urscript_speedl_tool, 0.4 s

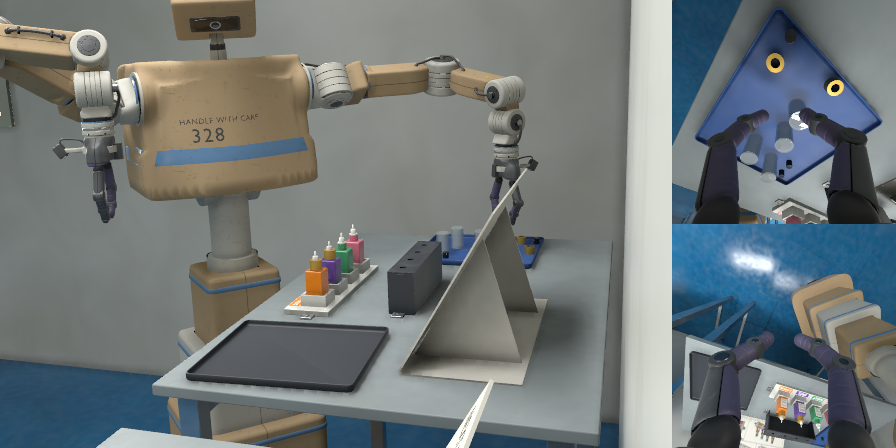R -456 285 1504, 0 100 0, -4 0 100, 23, tips 0 -20 146, 0 20 146. L 399 425 1923, -1 100 0, 38 1 -92, 35, tips 0 26 146, 0 -26 147. Base. Camera 1357, -1 21 98, 100 5 0

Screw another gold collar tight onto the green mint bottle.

speedl(in_tool([-0.001, 0.000, 0.000, 0.00, 0.00, 0.00]), a=5) # right
rq_move(209) # right
set_thumb([0.000, 0.000, 0.000]) # right
set_index([0.000, 0.000, 0.000]) # right
speedl(in_tool([0.110, -0.022, 0.033, -0.01, 0.01, -0.47]), a=5) # left
rq_move(184) # left
set_thumb([0.000, 0.000, 0.000]) # left
set_index([0.000, 0.000, 0.000]) # left
set_base([0.000, 0.000, 0.000])
